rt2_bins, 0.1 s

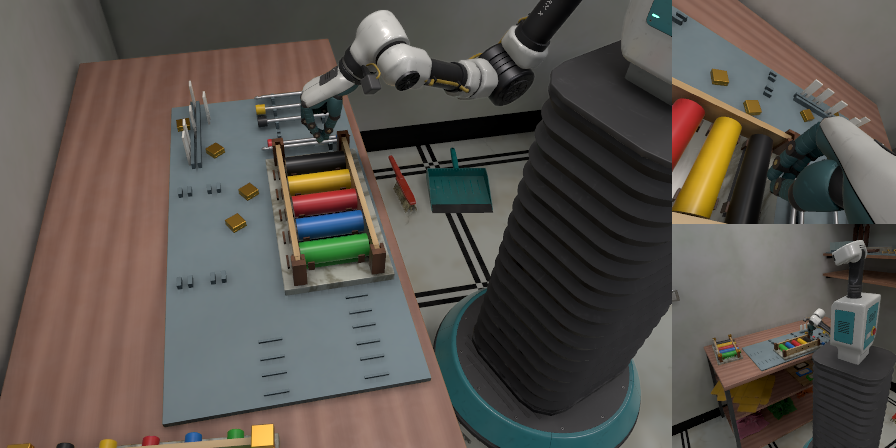R 461 -359 938, 0 -1 -100, 85 -53 1, 0, tips 15 43 125, 24 52 125, 6 51 125, -10 41 62, -21 40 56. Base. Camera 873 416 1621, -34 -59 -73, -86 50 -1

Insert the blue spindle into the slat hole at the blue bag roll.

0 128 127 128 128 129 134 255 128 128 128 128 128 128 128 129 128 128 128 128 128 128 128 128 128 128
